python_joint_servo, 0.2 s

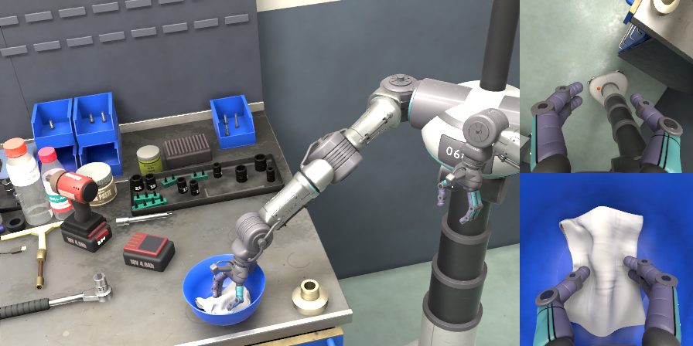R joints 88 5 -38 37 -132 31 -103, 510 -347 21, 42 -24 -88, -35 -93 8, 34, tips 0 -21 95, 8 21 96, -8 26 97. L joints 100 26 107 125 96 96 -11, 259 30 232, 23 -13 -97, -35 -94 5, 45, tips 0 29 96, 8 -27 97, -8 -28 97. Torso joints 415. Camera 1176 256 985, -66 -48 -58, -55 83 -7
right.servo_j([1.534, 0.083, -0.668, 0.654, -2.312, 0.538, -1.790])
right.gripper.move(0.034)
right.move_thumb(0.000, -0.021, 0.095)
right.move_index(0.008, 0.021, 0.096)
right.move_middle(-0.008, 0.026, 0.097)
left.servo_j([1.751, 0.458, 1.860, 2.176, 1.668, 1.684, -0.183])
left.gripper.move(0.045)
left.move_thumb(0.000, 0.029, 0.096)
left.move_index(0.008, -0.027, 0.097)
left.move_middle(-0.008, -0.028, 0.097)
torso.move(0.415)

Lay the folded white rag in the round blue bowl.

right.servo_j([1.545, 0.076, -0.663, 0.679, -2.310, 0.529, -1.802])
right.gripper.move(0.025)
right.move_thumb(0.000, -0.017, 0.095)
right.move_index(0.008, 0.017, 0.096)
right.move_middle(-0.008, 0.020, 0.096)
left.move_middle(-0.008, -0.029, 0.097)
